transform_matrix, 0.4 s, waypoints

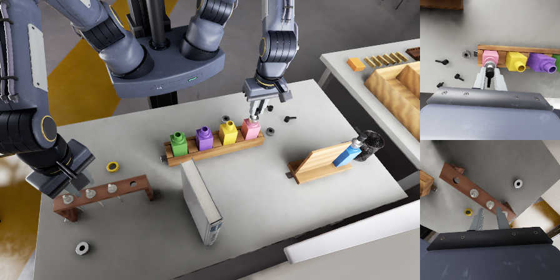R 514 -374 168, 0 0 -100, 55 -83 0, 28. L 474 153 162, 0 0 -100, -18 -98 0, 18. Base. Camera 826 -215 693, -48 28 -83, 44 90 5
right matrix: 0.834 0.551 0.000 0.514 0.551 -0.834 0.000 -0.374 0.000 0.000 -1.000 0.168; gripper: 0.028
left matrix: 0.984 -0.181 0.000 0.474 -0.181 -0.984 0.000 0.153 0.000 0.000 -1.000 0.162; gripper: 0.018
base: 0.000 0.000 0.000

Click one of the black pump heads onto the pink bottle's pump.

right matrix: 0.834 0.551 0.000 0.514 0.551 -0.834 0.001 -0.374 0.001 0.000 -1.000 0.168
left matrix: 0.984 -0.180 0.000 0.474 -0.180 -0.984 0.000 0.154 0.000 0.000 -1.000 0.159; gripper: 0.006
